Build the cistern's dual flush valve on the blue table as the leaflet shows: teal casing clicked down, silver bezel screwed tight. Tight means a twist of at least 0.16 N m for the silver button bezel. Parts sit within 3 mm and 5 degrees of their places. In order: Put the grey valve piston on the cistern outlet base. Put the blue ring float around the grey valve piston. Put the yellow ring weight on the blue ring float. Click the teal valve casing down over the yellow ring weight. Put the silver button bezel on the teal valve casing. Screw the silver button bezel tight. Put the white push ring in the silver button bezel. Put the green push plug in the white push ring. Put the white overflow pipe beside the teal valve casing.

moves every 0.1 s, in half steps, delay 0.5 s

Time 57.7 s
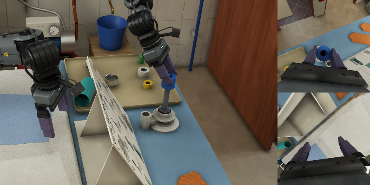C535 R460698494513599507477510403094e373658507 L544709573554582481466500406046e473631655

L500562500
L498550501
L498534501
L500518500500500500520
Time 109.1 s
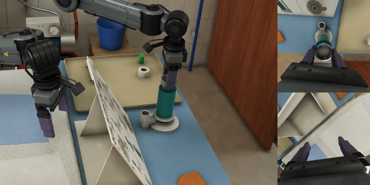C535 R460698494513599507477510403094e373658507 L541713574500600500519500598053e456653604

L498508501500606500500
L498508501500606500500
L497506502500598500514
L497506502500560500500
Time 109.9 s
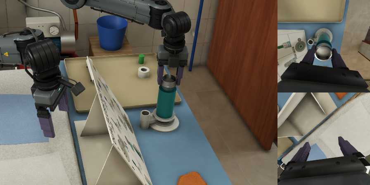C535 R460698494513599507477510403094e373658507 L542713574500600500599500488053e462650607

L500500500499492498500
L500498500500452500500
L500500500500412500500
L500500497500394500500
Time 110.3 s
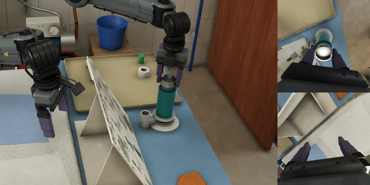C535 R460698494513599507477510403094e373658507 L541714574500600500595500470067e463650607

L499500498500392500500
L500498500500392500500
L500500500500392500500
L502500499502392499500
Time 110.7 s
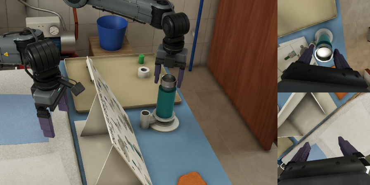C535 R460698494513599507477510403094e373658507 L541714574500600500600500505067e460651607

L500500500502392499500
L500500500500392500500
L500500500500392500500
L502498499500392500500
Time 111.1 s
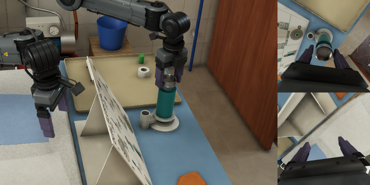C535 R460698494513599507477510403094e373658507 L541713574500600500571500570067e457653605

L500498500500394500500
L500500500500394500500
L500500500500392500500
L502500499500392500500
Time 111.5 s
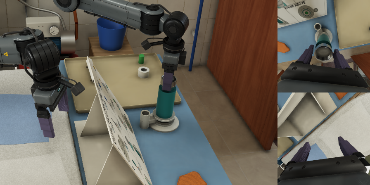C535 R460698494513599507477510403094e373658507 L541713574500600500485500599067e456653603

L502500499500392500500
L500498500500392500500e512488482
L500498500500392500500
L500500500501392502500
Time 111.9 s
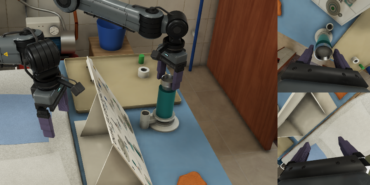C535 R460698494513599507477510403094e373658507 L541713574500600500424500564067e457652600

L502500499501394502500
L502498499502394499500
L500500500502392499500
L500500500500392500500e515474465
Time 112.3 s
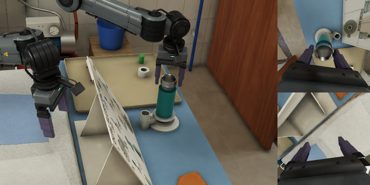C535 R460698494513599507477510403094e373658507 L541713574500600499403500476067e460649595

L500498500500392500500
L498500501501392502500
L499500498501392502500
L502498499500392500500e508480480
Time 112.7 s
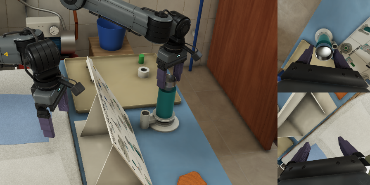C535 R460698494513599507477510403094e373658507 L541713574501600500443500418067e464643587

L500498500500400500500
L500500500500438500500
hold
hold
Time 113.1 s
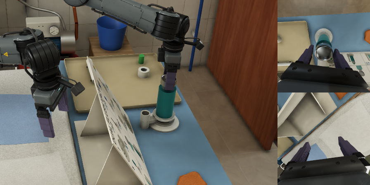C535 R460698494513599507477510403094e373658507 L541713573500600500533500405067e467637580

L500500500500500500460
L500500500500500500460
L500500500500500500460
hold
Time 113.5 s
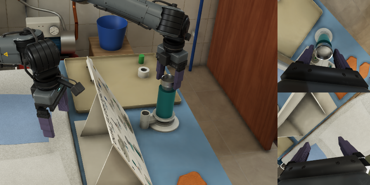C535 R460698494513599507477510403094e373658507 L541713573500600500573500432067e467635577

hold
L500500500500502500460
L500500500500502500490
L500500500500500500490
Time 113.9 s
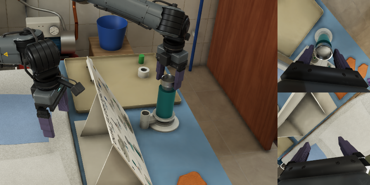C535 R460698494513599507477510403094e373658507 L541713573500600500573500432063e467635577

L500500500500500500490
hold
hold
hold
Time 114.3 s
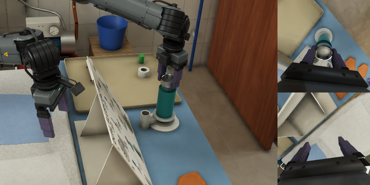C535 R460698494513599507477510403094e373658507 L541713573500600500573500431052e467635577

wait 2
L500502503
L500506503500506500500
L498506504500542500500
L498506504500582500500
L500506503502600499500e491524526
L500506503502606499500
L498506501500606500500
L498506501502604499500
L498506501502604499500e484532536
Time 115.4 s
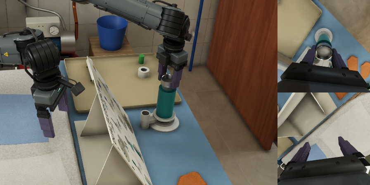C535 R460698494513599507477510403094e373658507 L541713573500600500548499412052e467636579

L498506501502604499500
L497506502502606499500
L498506501502606499500
L497506502502604499500
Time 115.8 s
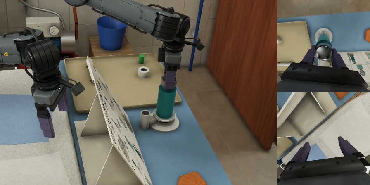C535 R460698494513599507477510403094e373658507 L541713574500600500481500402052e465641585

L497506502502604499500
L496506501502604499500
L496506501502604499500
L496506501500604500500
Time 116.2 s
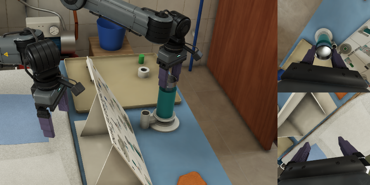C535 R460698494513599507477510403094e373658507 L542713574500600500412500453052e462647593

L497506500500604500500
L497506502502604499500
L497506502499604498500
L497506502499606498500
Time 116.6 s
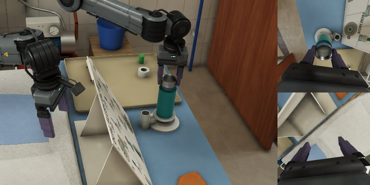C535 R460698494513599507477510403094e373658507 L542713574500600500404500528052e459651599

L498506501500604500500
L498508501500604500500
L497506502500596500514
L497506502499560498500
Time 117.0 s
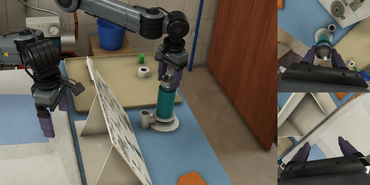C535 R460698494513599507477510403094e373658507 L541713574500600500444500583052e456653602

L498506504499522498500
L500506503
hold
hold
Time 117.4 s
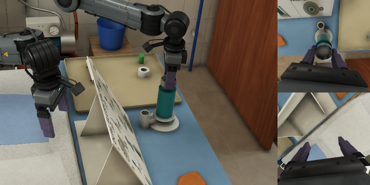C535 R460698494513599507477510403094e373658507 L541713573500600500518500598052e456653604

L499500498500500500500
L500500500500494500500
L500500500500488500500
L500498500500484500500
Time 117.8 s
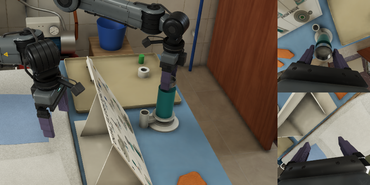C535 R460698494513599507477510403094e373659507 L541714574500600500535500594066e456653605

L500498500500484500500
L500500500500484500500
L502500499500484500500
L500500497500484500500
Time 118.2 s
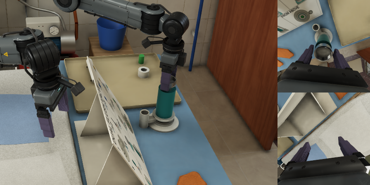C535 R460698494513599507477510403094e373658507 L541714574500600500530500596066e456653604

L500500500500484500500
L500500500500484500500
L500498500500484500500
L499498498500484500500
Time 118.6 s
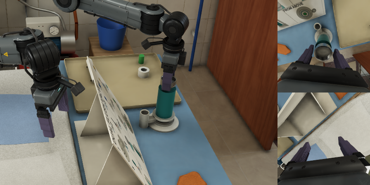C535 R460698494513599507477510403094e373658507 L541714574500600500519500598066e456653604

L500500500500484500500
L500500500500484500500
L502498499500484500500
L502498499500484500500
